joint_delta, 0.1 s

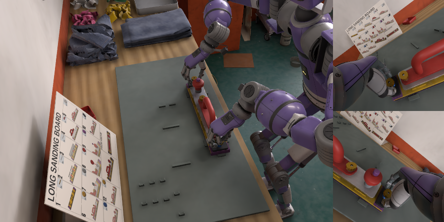R joints 111 67 -101 139 38 -72 81, 425 -185 63, -1 -1 -100, 100 4 -1, 29, tips 14 25 124, 24 68 125, 5 70 125, -10 42 58. L joints 112 62 -103 139 36 -80 93, 430 180 64, 0 -1 -100, -99 -12 0, 30, tips 18 -24 125, 23 -69 126, 5 -68 125, -11 -42 58. Torso joints 398. Base. Camera 695 856 915, -9 -71 -70, -98 19 -7

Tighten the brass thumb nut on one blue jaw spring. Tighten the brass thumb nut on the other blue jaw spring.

R508556495480548650304505t501498500i499503500m501500500r500498506 L485453519494513397607505t497502500i500498500m501497500r501502507 B500500500
